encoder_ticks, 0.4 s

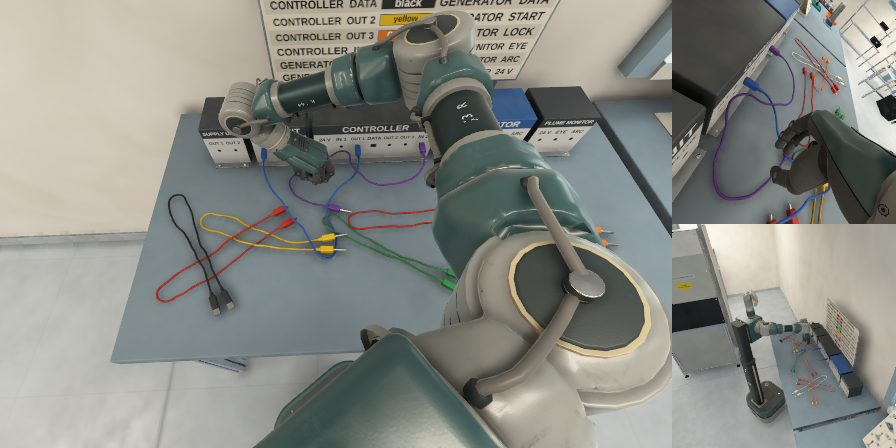R joints 82 41 -106 84 -98 104 -5, 498 -272 874, 1 0 -100, -64 -77 0, 24, tips 15 27 124, 24 66 125, 6 66 125, -10 41 66, -21 39 60. Torso joints 738. Base. Head -37 60. Camera 107 -44 1442, 39 -30 -87, -61 -79 0
2977,2516,839,3007,930,3235,1996,24,15,27,124,24,66,125,6,66,125,-10,41,66,-21,39,60,738,0,0,2048,1622,2734

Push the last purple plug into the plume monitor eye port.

2959,2587,865,2948,1120,3220,2258,24,15,28,124,24,66,125,6,66,125,-10,41,66,-22,39,60,738,0,0,2048,1623,2733
